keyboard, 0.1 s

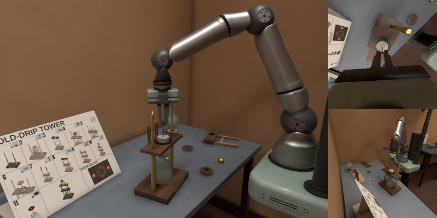R -3 278 839, 1 100 0, 100 -1 6, 10. Base. Camera 550, 0 27 96, 100 0 0

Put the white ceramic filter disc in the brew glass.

> f14 x10
